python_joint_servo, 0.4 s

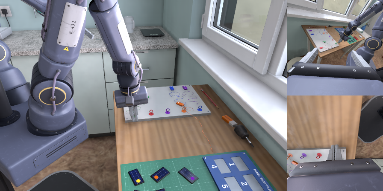R joints 35 10 6 140 -51 20 -28, 276 -326 22, 13 -2 -99, -70 71 -10, 1. L joints -4 15 -8 115 54 70 73, 378 52 250, -4 -93 -38, -95 -7 29, 110. Torso joints 481. Camera -228 -743 500, 69 51 -50, 60 -80 0
right.servo_j([0.616, 0.171, 0.106, 2.448, -0.896, 0.341, -0.491])
right.gripper.move(0.001)
left.servo_j([-0.071, 0.265, -0.134, 2.005, 0.945, 1.217, 1.281])
left.gripper.move(0.110)
torso.move(0.481)

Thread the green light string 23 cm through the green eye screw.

right.servo_j([0.688, 0.131, 0.005, 2.427, -1.035, 0.424, -0.582])
right.gripper.move(0.000)
left.servo_j([-0.071, 0.266, -0.134, 2.004, 0.945, 1.217, 1.281])
